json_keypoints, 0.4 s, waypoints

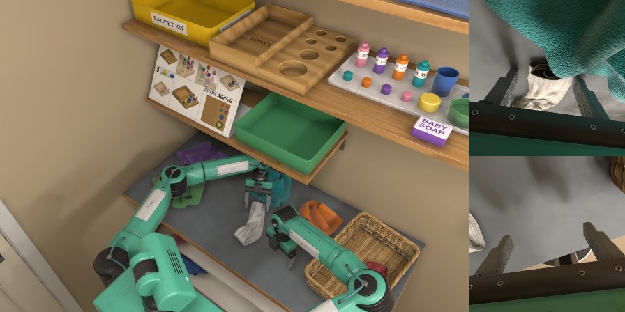R 506 -98 82, -7 2 -100, -25 -97 0, 100. L 676 122 16, -48 -24 -84, 43 -90 1, 79. Base. Camera -155 -465 1362, 54 45 -71, 61 -79 -4
{"right": {"points": [515.0, -100.3, 201.7, 521.0, -40.2, 81.9, 491.5, -156.2, 82.1]}, "left": {"points": [733.0, 150.1, 117.2, 696.9, 77.2, 16.1, 654.1, 165.9, 15.4]}, "base": [0.0, 0.0, 0.000]}

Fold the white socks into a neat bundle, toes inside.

{"right": {"points": [515.1, -100.2, 201.7, 521.1, -40.1, 81.9, 491.6, -156.2, 82.1]}, "left": {"points": [732.9, 149.6, 116.1, 688.3, 94.3, 14.9, 662.4, 148.0, 14.6]}, "base": [0.2, 0.2, 0.000]}
